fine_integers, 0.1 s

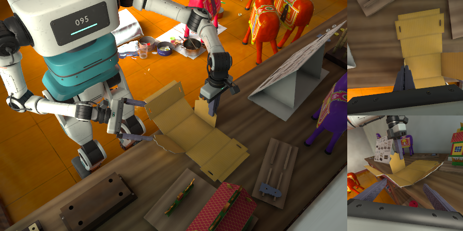R 399 72 50, 57 76 -30, 70 -65 -31, 128. L 542 277 87, 0 0 -100, 7 -100 0, 2. Base. Camera 998 -308 951, -49 41 -77, 64 77 0
39915,7238,5022,-19989,-6101,-12356,12800,54166,27658,8727,-31368,-1097,-29,158,0,0,0

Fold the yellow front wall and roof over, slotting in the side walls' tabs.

43290,7052,5531,-20164,-5986,-12425,12800,54190,27636,8702,-31358,-1093,-36,0,14,-1,-1
